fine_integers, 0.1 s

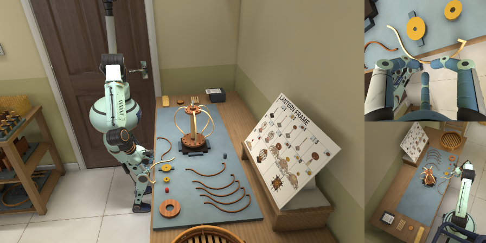R 174 -543 54, 40 20 -89, -68 -59 -44, 25, tips 0 -21 133, 17 10 133, -18 10 133. Base. Camera 314 -1455 851, 4 85 -52, 100 -7 -5
17399,-54327,5366,-24844,11735,-4019,2491,0,-2084,13267,1742,1014,13275,-1766,1015,13269,0,0,0

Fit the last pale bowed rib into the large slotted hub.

16736,-55375,5875,-23312,10124,-7097,2545,0,-2109,13266,1752,1006,13207,-1816,1075,13278,4,1,0
